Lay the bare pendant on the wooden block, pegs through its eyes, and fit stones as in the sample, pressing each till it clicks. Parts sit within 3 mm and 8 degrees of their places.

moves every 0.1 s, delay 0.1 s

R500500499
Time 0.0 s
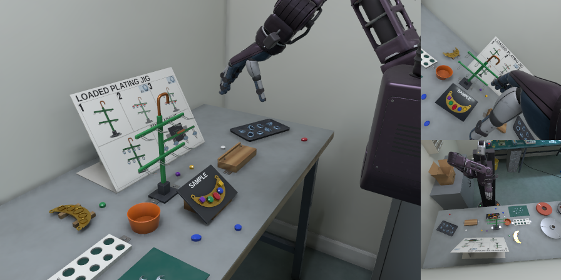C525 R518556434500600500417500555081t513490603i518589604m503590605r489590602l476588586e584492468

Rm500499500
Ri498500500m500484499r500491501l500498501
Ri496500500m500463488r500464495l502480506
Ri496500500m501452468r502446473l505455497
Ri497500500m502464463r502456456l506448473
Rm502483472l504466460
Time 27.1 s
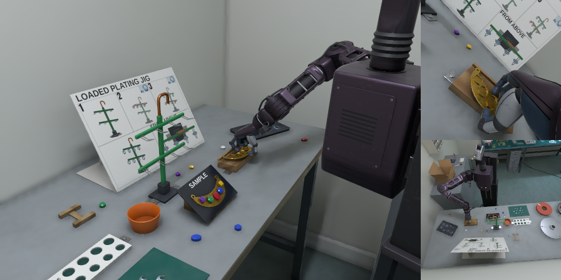C525 R528628502500600500414500551019t514517590i514561592m505537555r491535550l482534545e602553518

R500504499
R500504499
R500504499t500502499i501495498
Rt500501500i500498500
R500501499t500499500i500501500
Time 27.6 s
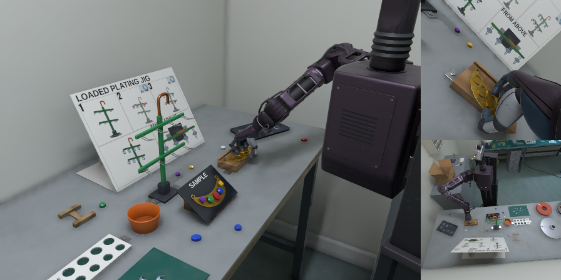C525 R528630502500600500414500551019t514517591i514561592m505537555r491535550l482534545e601554518

Rt499497500i499504501
Rt498495500i499506500
Rt499496500m500500501r500500501l500500501
Rm500500502
hold
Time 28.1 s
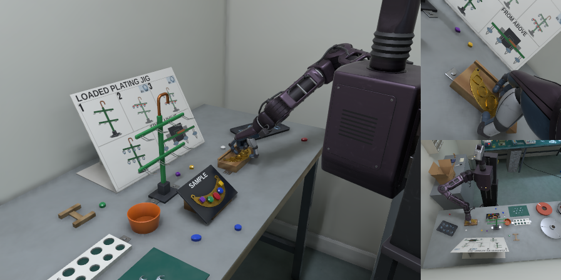C525 R528630502500600500414500551027t513512591i513567592m505537557r491535550l482534546e601555518

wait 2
R499490494500498500500
R498479486500496500500m500500502r500500501l500500501
R496473471500491500500m500500503r500499503
R495474457500486500500t501505500i501495500m500500505r500499505l501499504e488482498
R493480446500482500500r500499504e478484496
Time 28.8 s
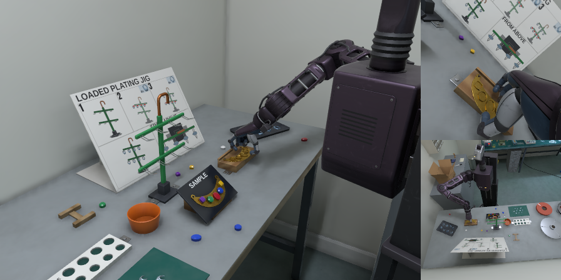C525 R527623496500600500410500544027t513512591i513567592m505537559r491535552l481534547e599549518

R493485441500480500500i501495500l501499503e472489494
R492492438500479500500i500496500
R493496437500478499500t500501500
R492499437500478499500t500501500
R492500437500478500500t499499500e456502483
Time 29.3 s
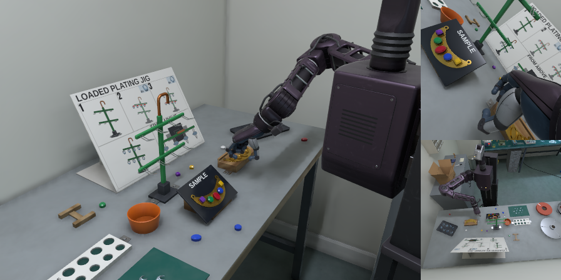C525 R524618467500600501401500512018t514517591i514560592m505537562r491534556l482533550e583547513

R492501437499479500500t500502499i501496499m500500499r500500499l500500499
R492503437499479500500t500502500i500500499m500500501r501500500l501500500
R492506438499480500500i500501500m500500501r501500500l500500501
R492510438500480500500m500500501r500500501l500500501e455511469
R493515443500482500500r499500500e459514467
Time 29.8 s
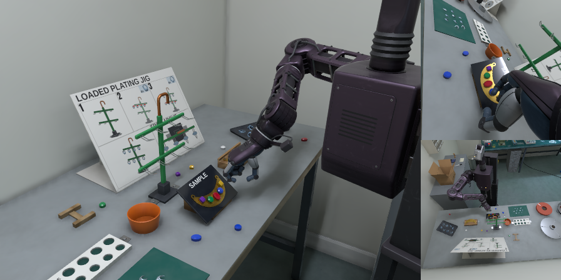C525 R520620438500600500403500478016t514519591i514559591m505537563r492534555l482533550e561551501

R493518451500484500500
R495521465499489500500e481527480
R497519479499493501500e493531490
R499513491e500523498
R500505497e501510500
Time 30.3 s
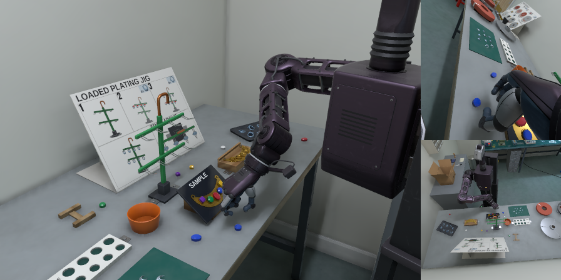C525 R517628420500600500409500458016t514519591i514560592m505537563r491534556l482533551e552562492

R500501499500500500500e501503501
hold
hold
hold
hold
R499508498e502514499
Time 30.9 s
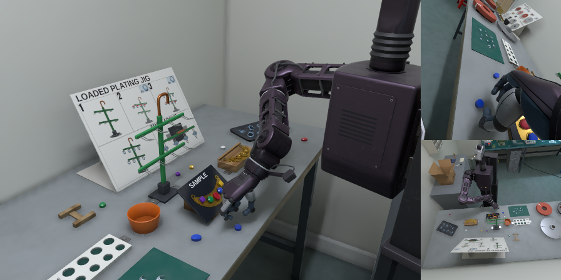C525 R517629420500600500409500458016t514519591i514560592m505537563r491534556l482533551e552562492

R499515497500501500500e504525498
R499519497e505528498
R500516498
R500512499
R500508500
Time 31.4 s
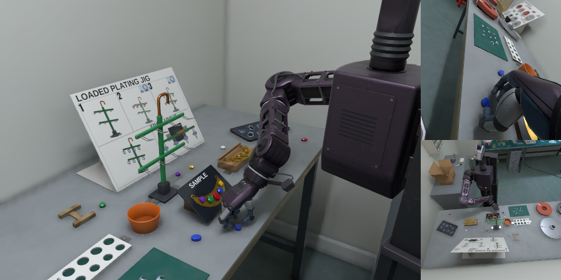C525 R517636419500600500409500459016t514519591i514560592m505537563r491534556l482533551e554572492

hold
hold
hold
Rt501505500i501495500
hold
R500501499
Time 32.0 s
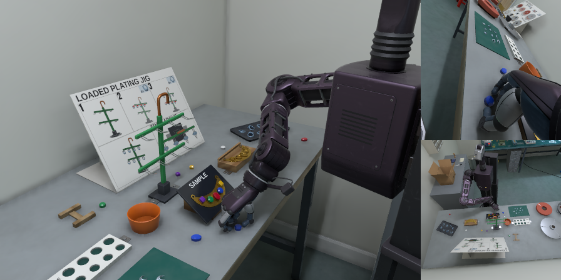C525 R517637419500600500409500459013t514521591i514558591m505537563r491534556l482533551e554573492

Ri500495501
hold
Rt500499500i500495500
Rt500496500i501495500
Rt500499500i500499500
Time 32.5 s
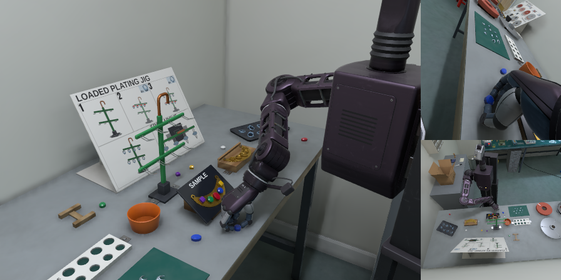C525 R517637419500600500409500459008t514524591i515552592m505537563r491534556l482533551e554573492

Rt500503499i500499499m500500499r500500499l500500499
Rt500506498i500498499m500500497r500500497l501500498
hold
Rt501505499i501496499m500500497l501500498
Rt501503499i501497499m500500497r500500498l500500498
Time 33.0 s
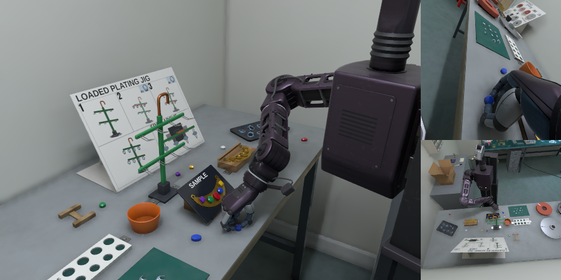C525 R517637419500600500409500459006t514525590i515551591m505537560r491534553l482533549e554573492

Rt500502500i500498500r500500498l500500498
Rm500500498
R500499500r500501499l500501499
R500493502501501500500
R500485505501502500500
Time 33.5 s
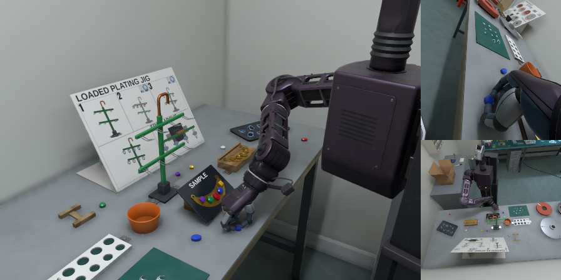C525 R517637419500600500409500459007t514525591i515551592m505537557r492534551l482533546e554572492

R502476513500504500500
R503471522500507500500
R506469534500510500500e520472524
R507469542500513500500e527469528
R507473548500515500500t501503499i501496499
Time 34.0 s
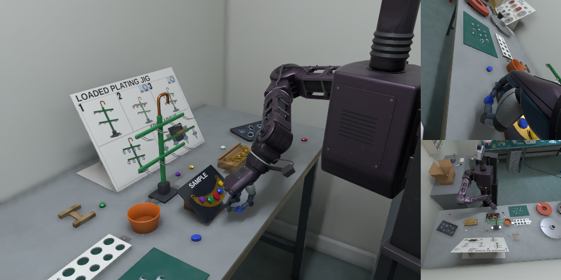C525 R518625429500600500405500469007t514525591i515551592m505537557r492534551l482534546e561561501

R508479552500516500500i501496498
R508486555500518499500t501504498i501495498m500500499r500501499l500500499
R509492555500519499500t501505498
R509497556501519500500m500500498r500501498e544493520
R509500555501519500500t500503499i500497499m500500499r500500499e543494516
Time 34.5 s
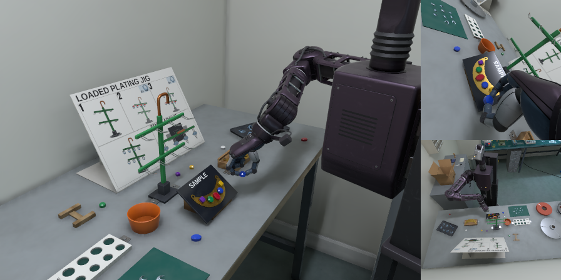C525 R522617455500600500400500497006t515525590i515551592m505537556r492535550l482534545e582555513

R508501556501519500500m500500501e541496513
R507501556500519500500r500499501e539496509
R507501556500518500500l501500501
R508502556501518500500
R508504555501517500500
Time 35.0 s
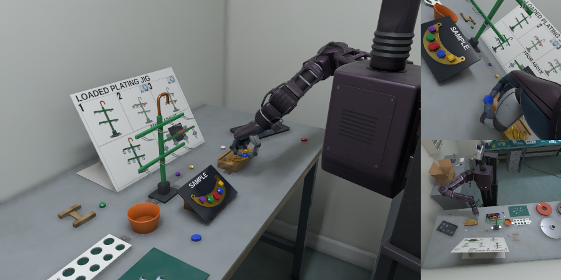C525 R526617483500600499404500528006t515525590i515551592m505537557r492534550l482534546e601553518

R508508554501517500500
R508512549500515500500i501496498
R507514542500513500500t501504499e514504500
R505516529501509499500i501495498m500500499r500501499l500500499
R502516517501506500500t501505499
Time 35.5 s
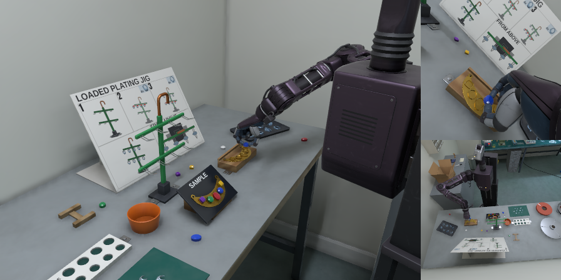C525 R530622506500600499414500551006t515525590i515551592m505537557r492534550l482534546e610555518

R501512507t500504499
Rt500503499i500497498
hold
Rm500500501r500500501
Rl500500501
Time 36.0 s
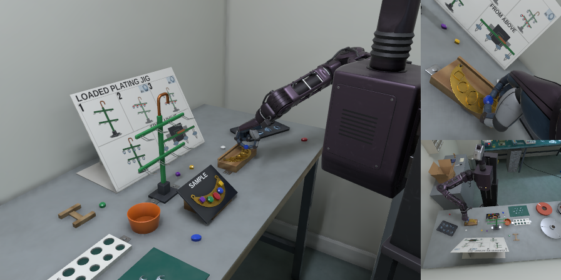C525 R531626510500600500416500554006t515525591i515551592m505537556r492535550l482534545e610557518

R499501499
R499504500
R499506500
R500506500
R500505499
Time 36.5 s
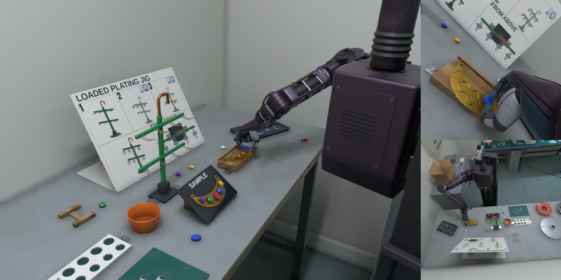C525 R531628510500600500416500554006t515525591i515551592m505537557r492535551l482534546e610558518

R500504499
R500503498500500499500t500502499i500498499
Rt500501500i500499500
Rt500498500i500502500
Rt500495500i500504500
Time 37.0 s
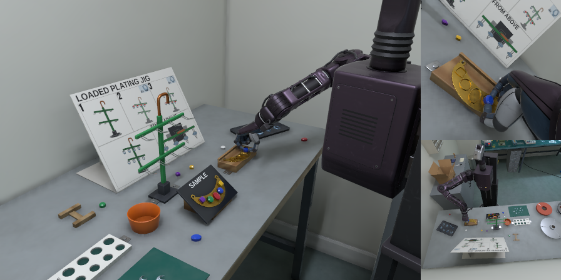C525 R531629510500600500416500554006t515525591i515551591m505537557r492535551l482534546e609559518

hold
Rt500498500
Ri499502501
Rt500501500i499502500m500500503r500500502l500500501
Rm500500504
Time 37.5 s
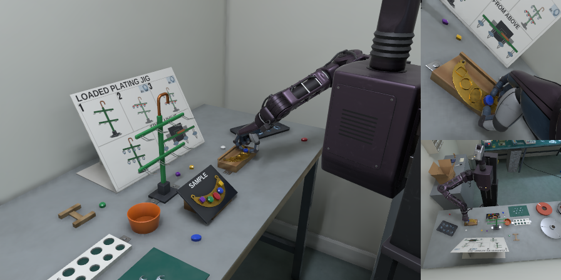C525 R531630510501600500416500554013t515521591i514555592m505537557r492535551l482534546e609559518

Rt500501500m500500504l500500501
Rm500500503r500500502l500500501
Rl500500501
Rl500500501
R499498499r500499501l500500501
R500494499r500499502l501499502
R500490499
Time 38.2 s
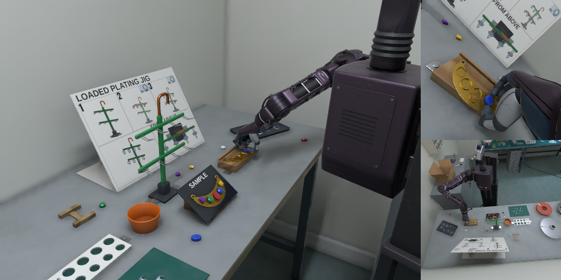C525 R531629510501600500416500554012t515522591i514557591m505536562r492535554l481534548e609558518

R501492498
hold
R500499499
Rt500505500i501495500
hold
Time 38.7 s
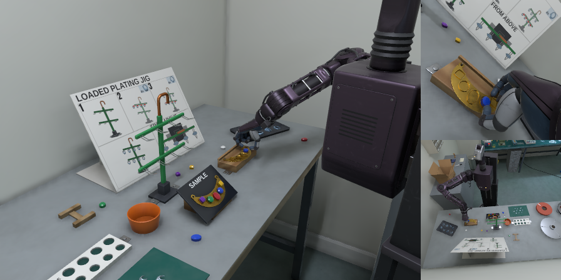C525 R531627510501600500416500554011t515522591i514556591m505536562r492534556l482533550e610557518

hold
Ri500495500
Rt500502500
Ri500496500
Rt500502500
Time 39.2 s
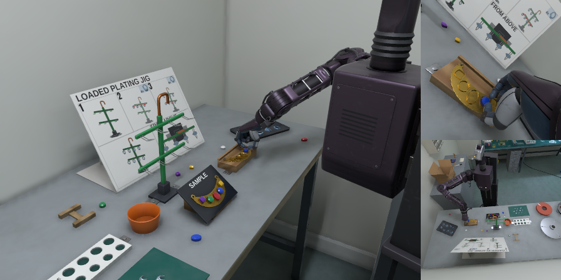C525 R531627510501600500416500554002t515528591i515548592m505536562r492534556l482533550e610557518

Rt500503500
Rt500500499
Rt500504498i501495498m500500499r500500499
Rt500502500i500499500m500500501r500499500
R500503499t500504498i501497498m500500499r500500499
R500507499t500501501i500502501m500500501r500500501
R500510499
